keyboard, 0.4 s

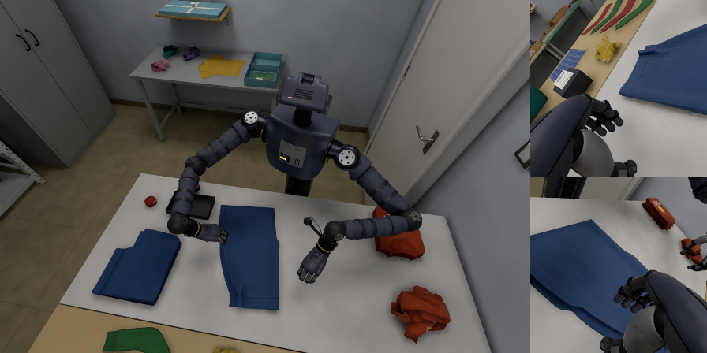R -203 994 456, 0 100 0, 98 0 21, 50, tips 15 15 124, 21 79 125, 4 80 126, -13 79 122, -28 81 109. L 182 994 328, 0 100 0, 66 0 75, 50, tips 15 -15 124, 21 -79 125, 4 -79 125, -13 -79 122, -28 -82 109. Base. Camera 1908, 1 78 63, 100 -2 0

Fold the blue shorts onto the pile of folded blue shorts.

R> d8 f7 w5 q14 L> a25 f7 w25 q5
